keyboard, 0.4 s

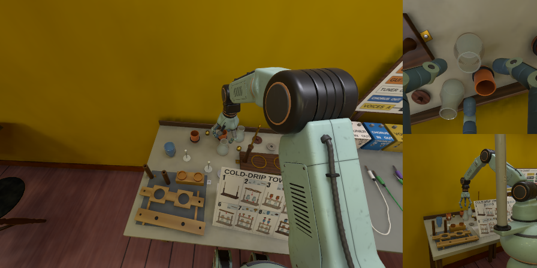R 116 636 488, 0 100 0, -53 -1 85, 64, tips 0 -40 147, 35 20 147, -35 20 146. Base. Head 6 52. Camera 1516, 0 79 61, 100 0 0

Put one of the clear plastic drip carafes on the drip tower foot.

> f40 s3 x14 thumb 0 8 0 index -7 -4 0 middle 7 -3 0
